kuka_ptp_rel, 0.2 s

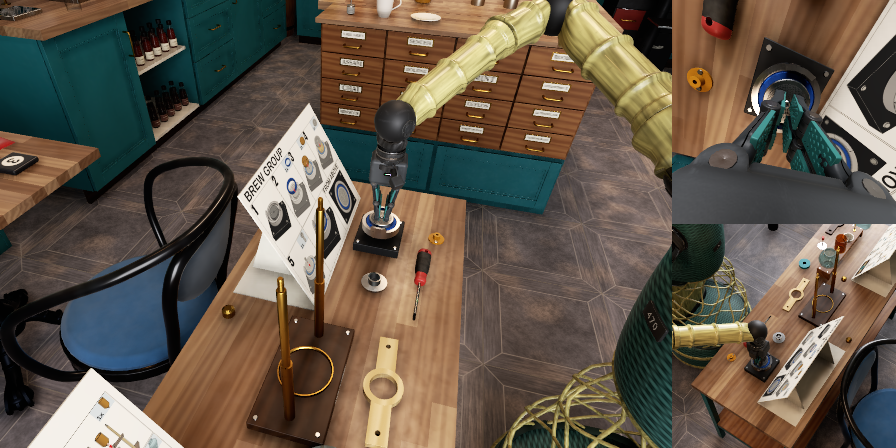R joints 132 60 37 119 100 67 -44, 629 -358 86, 1 0 -100, 100 2 1, 9. Torso joints 499. Camera 613 496 718, 12 -77 -63, -98 -17 3

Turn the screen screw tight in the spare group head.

PTP_REL {A1 1.09, A2 -0.41, A3 -1.39, A4 0.53, A5 0.23, A6 -0.87, A7 20.11}
GRIP(0.2)
